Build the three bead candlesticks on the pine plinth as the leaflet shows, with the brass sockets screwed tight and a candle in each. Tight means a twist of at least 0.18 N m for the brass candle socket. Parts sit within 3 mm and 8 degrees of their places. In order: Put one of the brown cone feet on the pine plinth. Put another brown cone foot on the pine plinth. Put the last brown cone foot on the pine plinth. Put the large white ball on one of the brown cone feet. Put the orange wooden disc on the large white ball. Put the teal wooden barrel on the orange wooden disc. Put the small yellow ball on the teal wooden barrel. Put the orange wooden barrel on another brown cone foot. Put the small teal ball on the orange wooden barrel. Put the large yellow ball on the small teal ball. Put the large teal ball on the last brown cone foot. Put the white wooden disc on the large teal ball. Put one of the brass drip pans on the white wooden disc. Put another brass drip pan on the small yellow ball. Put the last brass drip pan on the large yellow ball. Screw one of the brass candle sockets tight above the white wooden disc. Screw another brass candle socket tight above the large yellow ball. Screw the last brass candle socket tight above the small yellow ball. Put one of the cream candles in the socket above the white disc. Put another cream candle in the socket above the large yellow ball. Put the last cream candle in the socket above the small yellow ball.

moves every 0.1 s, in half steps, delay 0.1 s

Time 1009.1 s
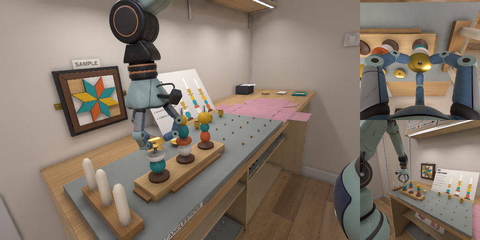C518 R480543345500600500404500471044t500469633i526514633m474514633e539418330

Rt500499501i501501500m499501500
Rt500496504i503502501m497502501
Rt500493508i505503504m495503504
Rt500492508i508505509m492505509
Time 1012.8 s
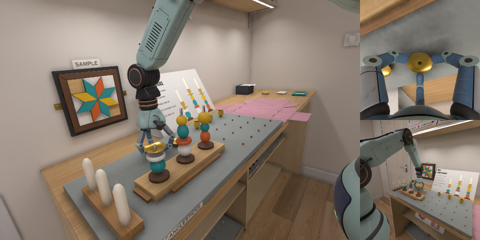C518 R472568387500600500400500506050t500467634i528517634m472517634e525446354

Rt500505499i496497499m504497499
hold
hold
R500502500t500499499i499500499m501500499
Rt500501498i496498497m504498497
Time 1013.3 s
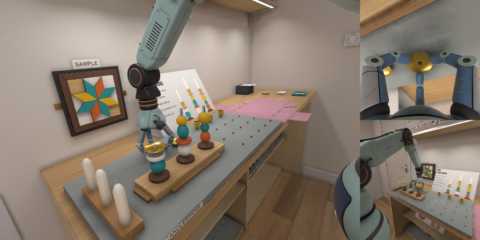C518 R472568387500600500400500506044t500470633i526515633m474515633e525446354

Rm504498498
Ri496498498
Rt500503499
Ri495497498m505497498
Rt500504499i494497498
R500498500i493497497m506496497
R500492500t500505498i493496497m507496497
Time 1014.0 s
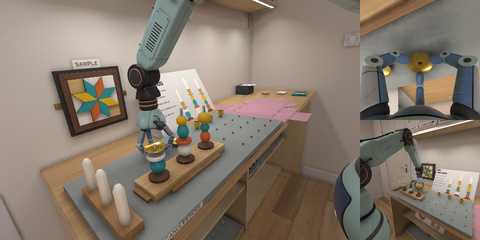C518 R472568387500600500400500506045t500469633i526515632m474515632e525446354

R500484500t500506498i492496497m508496497
R500476500i492496496
R500472500
R500472500
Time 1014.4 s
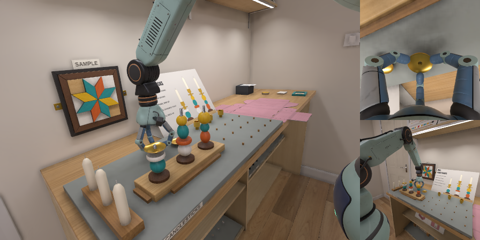C518 R472564387500600500400500506044t500470633i526515632m474515632e526444353

R500480500
R500490500
hold
hold
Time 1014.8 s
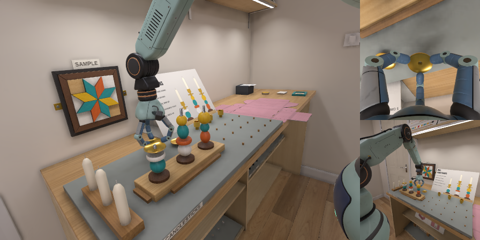C518 R472561387500600500400500506044t500470633i526515632m474515633e528441352

R500514500
R500530500
R498534500
R498530500t500504498i493497497m506496497
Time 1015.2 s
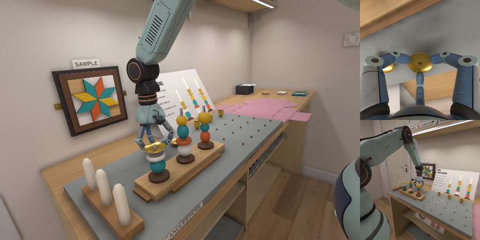C518 R472565387500600500400500506044t500470633i526515632m474515633e527443353

R500518500t500501499i498499499m502499499
Rt500499500i501501500m499501500
Rt500497501i503502503m497502502
Rt500494503i505503505m495503504
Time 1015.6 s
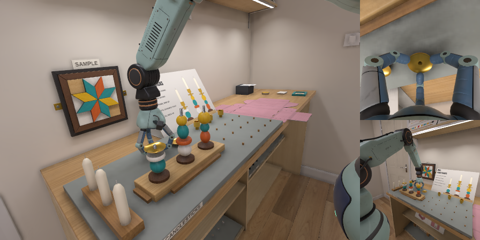C518 R472568387500600500400500506045t500469633i527515632m474515632e525446354

Rt500492508i509505511m490505511
Rt500493508i506503507m493504508
Rt500495506i503502504m496502505
Rt500496503
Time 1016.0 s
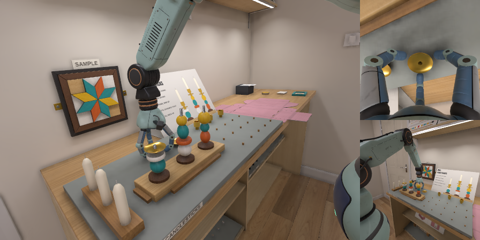C518 R472568387500600500400500506064t500461641i535520642m465521642e525446354

Rt500499501
Rt500502499
Rt500501499
R500498500
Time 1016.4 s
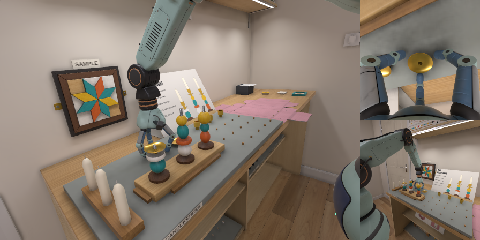C518 R472568387500600500400500506065t500460642i535520642m465520642e525446354

R500486500
R500474500
R500462500
R500456500t500502498i495497494m505497494
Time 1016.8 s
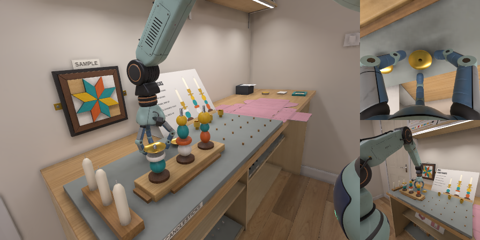C518 R472564387500600500400500506065t500460642i535520642m465520642e526444353

R500458500t500506494
R500468500i496498494m504497494
R500482500t500503496i498499496m502498496
R500494500t500501498
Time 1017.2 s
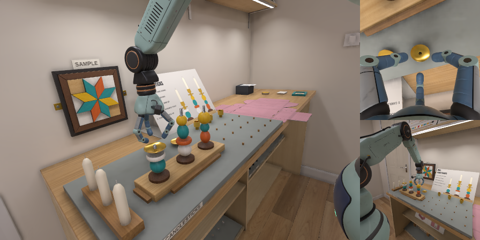C518 R472556387500600500400500506053t500465637i530517636m470517636e529439351

hold
Rt500502500i499499500m501500500
R500504500t500501502i495497498m505498498
R500520500t500501499i499500500m500501500
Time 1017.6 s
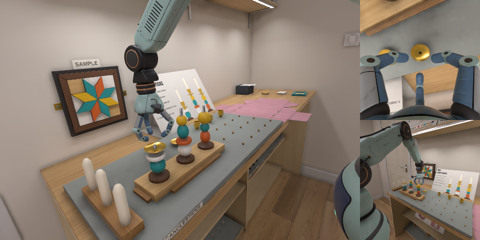C518 R472556387500600500400500506050t500467636i528516634m471516634e529439351

R498538500i501501500m499501500
R498546500
R498544500t500500499
R500536500
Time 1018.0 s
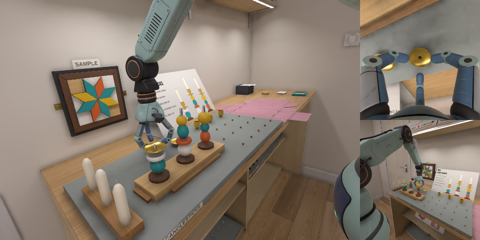C518 R471564387500600500400500506050t500467634i528516634m472517634e527443353

R500524500
R500510500
hold
hold
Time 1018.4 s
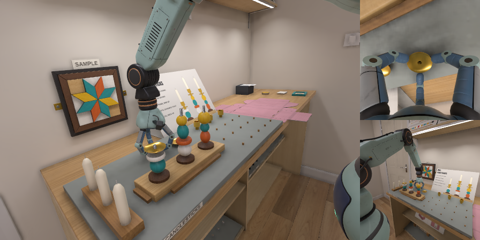C518 R471568387500600500400500506050t500467634i529517634m471517634e525446354

Rt500505499i496497499m504497499
hold
hold
Rt500499499i499500499m500500499
Rt500501498i496498497m504498497
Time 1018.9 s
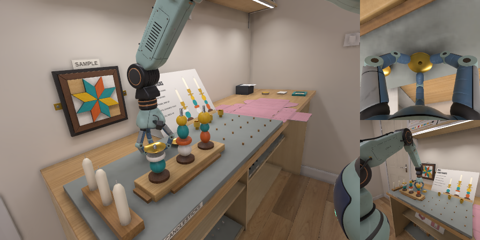C518 R471568387500600500400500506045t500470634i526515633m474515633e525446354

hold
Rt500503498i495497498
Rm505498498
Rt500504498i494497497m506497497
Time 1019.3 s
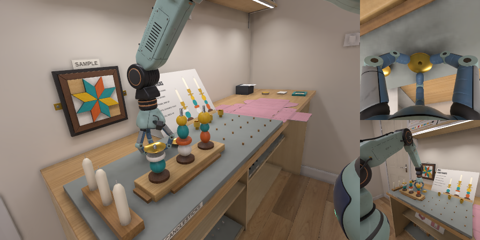C518 R471568387500600500400500506045t500469632i526515632m474515632e525446354

Rt500505498i493496497
Ri492496496m507496497
R500494500t500506498i491495496m508495496
R500488500
R500480500
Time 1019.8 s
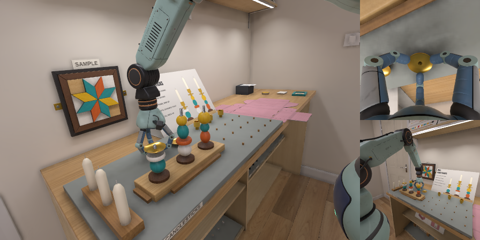C518 R471568387500600500400500506045t500470632i526515632m474515632e525446354

R500474500
R500472500
R500474500
R500484500
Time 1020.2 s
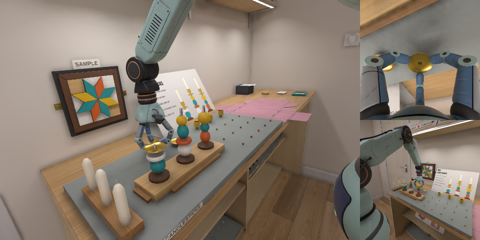C518 R471563387500600500400500506045t500470633i526515632m474515632e527443353

hold
hold
R500472498500498500500
R502440498500494500500
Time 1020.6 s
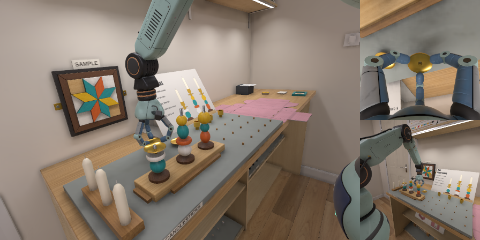C518 R472560387500600500400500506045t500470633i526515632m474515632e527442352

R509414492500488500500
R517400484500482500500
R527398474500480500500
R537406464500478500500
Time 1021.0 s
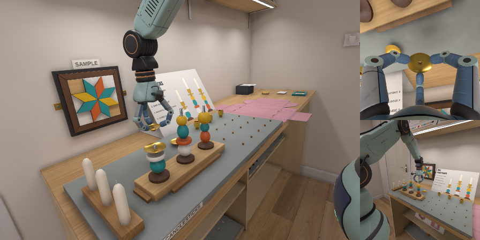C518 R473543386500600500400500497045t500470633i526515632m474515632e534431348

R550420453500478498500
R560432443498480498500
R569444437498480498500
R571458437500482498500
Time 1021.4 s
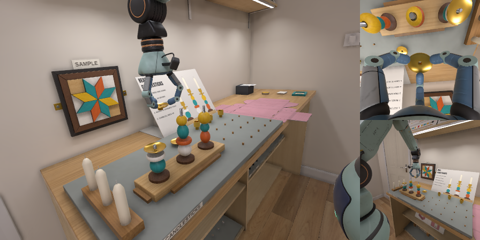C518 R484525376499600500402499481045t500470633i526515632m474515632e547416338

R558478445500486498500
R541496461
R520502480
hold
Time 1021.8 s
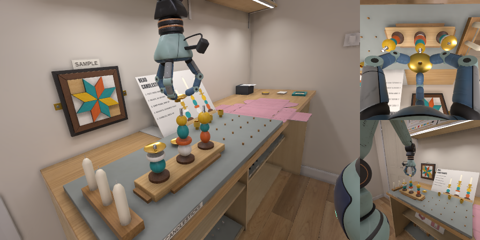C518 R497520364499600501404500472045t500470633i526515632m474515632e559407330

hold
hold
R500512502
R500522502
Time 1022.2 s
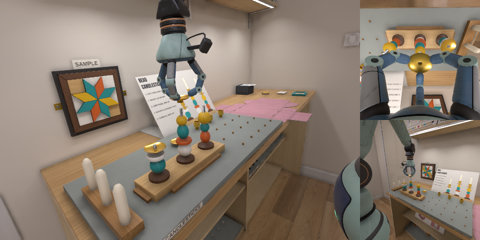C518 R497520363500600500404500472045t500470633i526515632m474515632e560407329

R500526500
R500524500i491494495
R500528500
R500530500t500505498i493496497m506496498
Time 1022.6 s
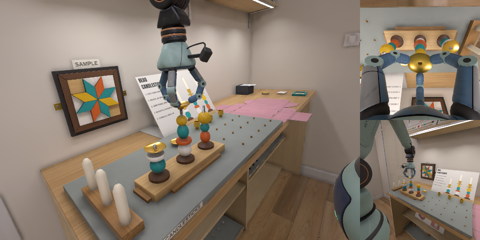C518 R497525364500600500404500472045t500470633i526515632m474515632e557409331

R500518500t500502499i497499499m502499499
Rt500499501i501501500m499501500
Rt500497504i503502502m497502502
Rt500493508i505503505m495503505
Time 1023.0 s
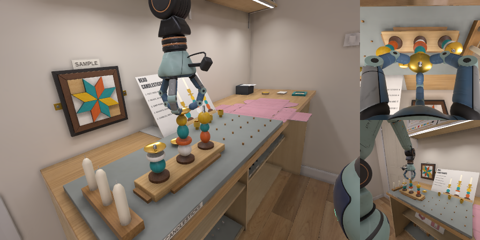C518 R497529364500600500404500472045t500469633i526515633m474515633e555410332

Rt500493507i508505509m492505509
Rt500493506
Rt500497502
Rt500496502
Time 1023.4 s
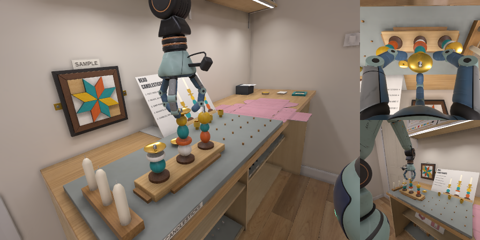C518 R497529364500600500404500472062t500462641i534520640m466520640e555410332

Rt500500499
Rt500501499
hold
hold
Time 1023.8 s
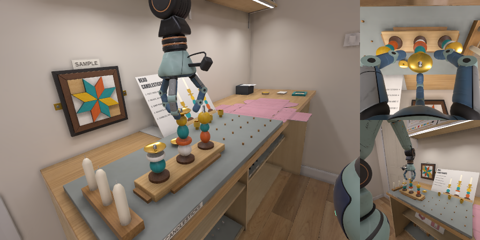C518 R497529364500600500404500472065t500460642i535520642m465520642e555410332

Rt500499500
hold
hold
R500478500
R499458504t500502499i495497494m505497494
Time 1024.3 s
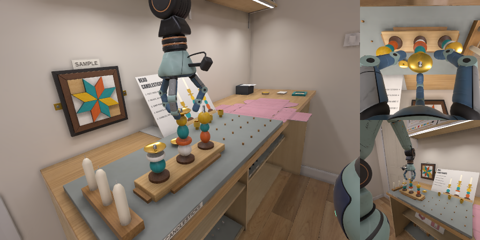C518 R497529364500600500404500472065t500460641i535520642m465520642e555410332

R496460531500504500500t500506494
R490478561500510500500i495497494m504497494
R485504585500516500500i497499496m502499496
R482524593500522500500t500501498
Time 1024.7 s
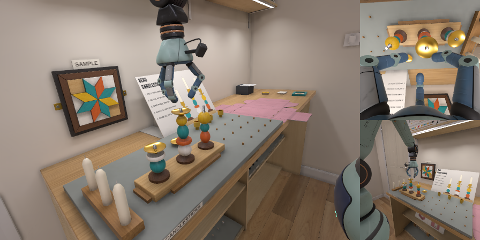C518 R496522373500600500403500477052t500466636i530517635m470517635e557409333

R484538593500526500500
R485550587500526500500t500501500i499499499m502499499
R487566574502524502500t500501502i496497498m505497498
R490582561502526502500t500501499i501500500m500500501
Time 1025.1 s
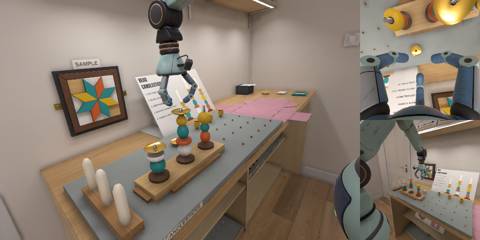C518 R492531392500600499400500495050t500466635i528516633m472516633e549418345

R494590542502526500500m499501501
R495590526502522500500
R497578513502514502500
R499558504502508502500
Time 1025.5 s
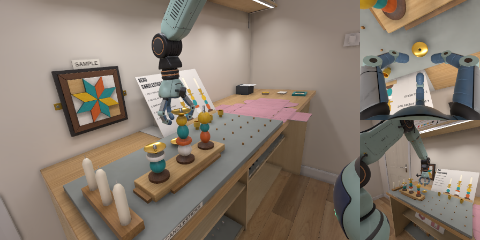C518 R491550401501600499401501512049t500467634i528516633m472517634e541431356

R502532500
hold
R500500500
hold
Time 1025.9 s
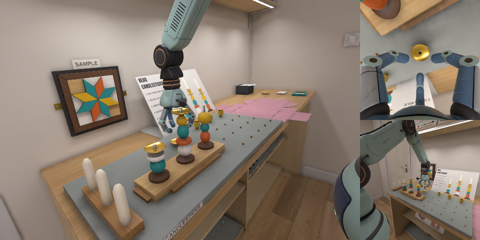C518 R491556401500600500401500515050t500467634i529516633m472517634e538434358

R500504500
R500520500
R498538500
R498546500
R500544500
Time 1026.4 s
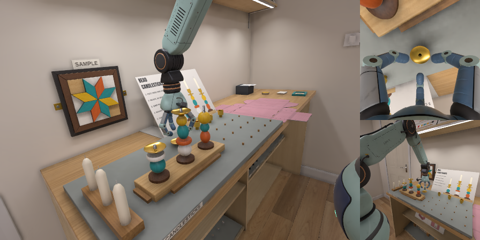C518 R491560401500600500401500515050t500467634i529516633m472517634e537437359

R500534500
R500522500
R500510500
hold
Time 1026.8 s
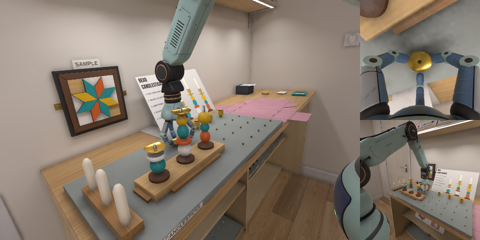C518 R491567401500600500401500515050t500467634i529516633m472517634e535441361

hold
Ri495497499m504497499
hold
hold
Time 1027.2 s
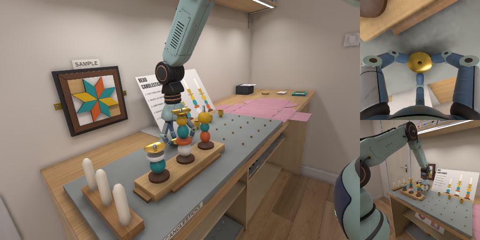C518 R491568401500600500401500515049t500467634i528516633m472516634e535442361

Rt500501500i498499499m499500500
Rt500505498i496498497m503499498
hold
R500502500t500505497i495497498m504498497
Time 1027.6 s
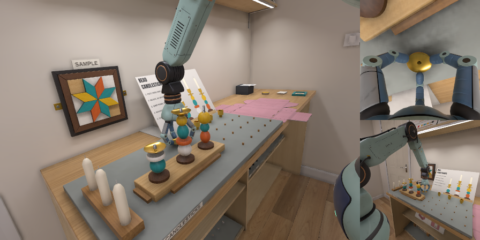C518 R491568401500600500401500515046t500468634i526515633m474515633e535442361

Ri494496498m505497497
Rt500505497i493495497m506497497
Rt500506498i493494497m507496497
R500498500t500507497i492494496
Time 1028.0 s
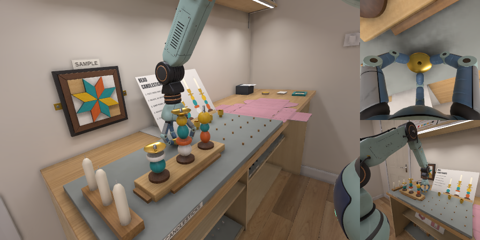C518 R491568401500600500401500515046t500468633i525516633m473515633e535442361

R500492500i491493496m508495496
R500484500
R500476500t500508497i490493495m509495496
R500472500
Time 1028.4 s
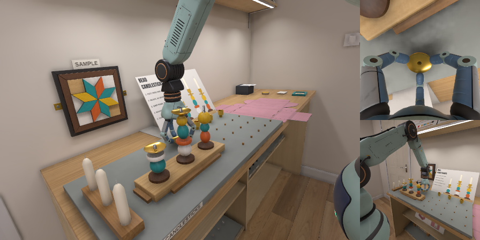C518 R491566401500600500401500515046t500468633i525515633m473515633e535441361

R500472500
R500480500
R500490500
hold
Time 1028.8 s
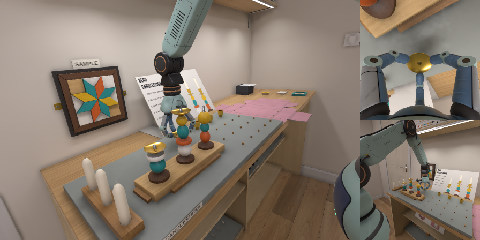C518 R491561401500600500401500515046t500468633i525515633m473515633e537437359

hold
R500474500500498500500
R502446500500492500500
R507422494500484500500i491492494
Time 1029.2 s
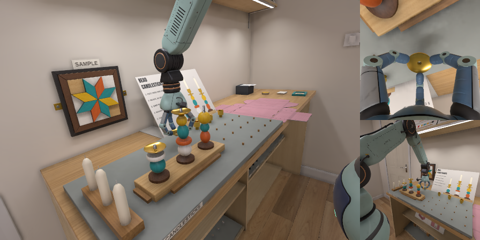C518 R491557401500600500401500513046t500468633i525515633m473515633e538436359

R512410489500478500500
R521406481500476500500
R532408475498474498500
R546422464498472498500
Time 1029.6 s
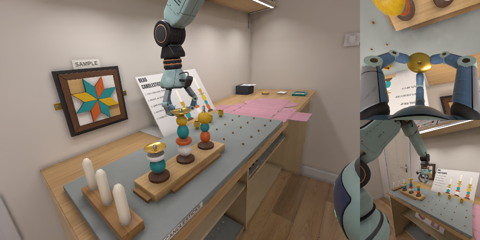C518 R494537398499600501400499497045t500468633i525515633m474515633e545425352

R558436453500472500500
R566450446500474500500
R566464444498478498500
R554486454498484498500
